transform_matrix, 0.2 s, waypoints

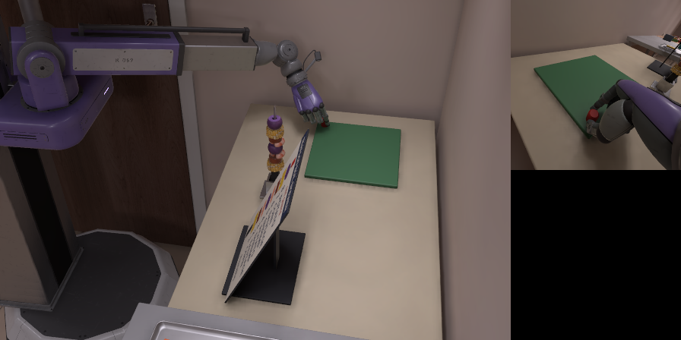R 762 242 33, 37 15 -92, 37 -93 0, 1, tips 15 33 121, 20 64 123, 6 35 85, -8 31 77, -18 32 68. Base. Camera 804 -1246 1030, -13 77 -63, 99 15 -3
matrix: 0.853 0.367 0.371 0.762 0.336 -0.930 0.146 0.242 0.398 0.000 -0.917 0.033; gripper: 0.001; thumb: 0.015 0.033 0.121; index: 0.020 0.064 0.123; middle: 0.006 0.035 0.085; ring: -0.008 0.031 0.077; little: -0.018 0.032 0.068
base: 0.000 0.000 0.000

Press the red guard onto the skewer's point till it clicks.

matrix: 0.853 0.367 0.371 0.762 0.336 -0.930 0.146 0.242 0.399 0.000 -0.917 0.033; gripper: 0.000; thumb: 0.020 0.065 0.104; index: 0.022 0.029 0.108; middle: 0.006 0.033 0.081; ring: -0.008 0.030 0.073; little: -0.016 0.031 0.064
